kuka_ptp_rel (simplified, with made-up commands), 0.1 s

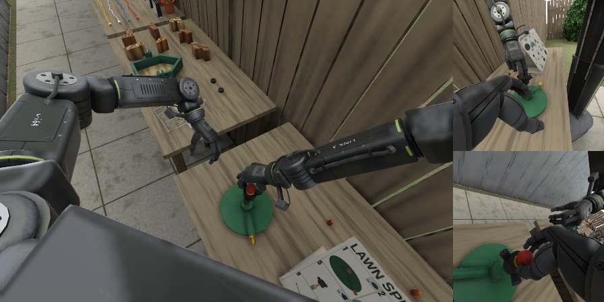R joints 98 10 -142 107 14 -10 78, 383 39 189, 1 0 -100, 12 99 0, 34, tips 13 16 105, 20 63 105, 5 62 105, -9 34 51, -18 34 46. L joints 74 47 -103 77 132 -76 -68, 420 209 225, -51 4 -86, 8 100 0, 53, tips 13 -6 105, 20 -72 105, 5 -72 105, -8 -34 55, -18 -33 50. Torso joints 913. Base. Camera 122 25 770, 52 18 -83, 33 -94 0

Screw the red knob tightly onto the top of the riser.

R: PTP_REL {A1 -0.23, A2 -1.92, A3 -0.07, A4 -4.67, A5 -6.39, A6 10.07, A7 -1.38}
R: GRIP(34.7)
L: PTP_REL {A1 0.15, A2 0.10, A3 0.01, A4 0.20, A5 0.01, A6 -0.06, A7 0.16}
L: GRIP(53.4)
SET_torso({t1 -1.4})
